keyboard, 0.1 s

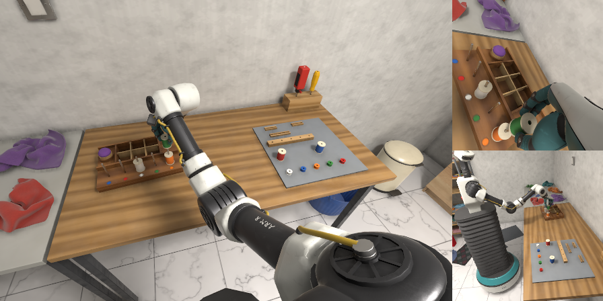R -203 507 573, -1 100 0, -80 0 59, 25, tips 15 25 124, 24 65 125, 6 65 125, -10 43 56, -22 42 51. Base. Head -37 43. Camera 1452, 1 70 71, 100 -2 0

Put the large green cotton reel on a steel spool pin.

> a11 f2 s1 q2 x16 thumb 0 1 -1
